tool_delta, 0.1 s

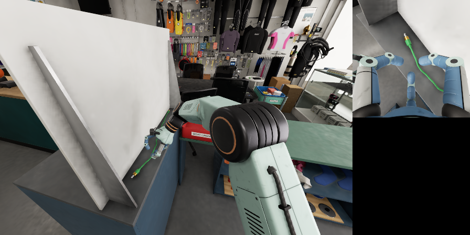R -120 470 438, -60 76 -26, -23 15 96, 36, tips 0 -26 133, 22 13 133, -22 13 132. Base. Head -17 32. Camera 562, 0 53 85, 100 0 0

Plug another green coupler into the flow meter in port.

R501500504504497485501t500500500i500501499m500500500 B500500500
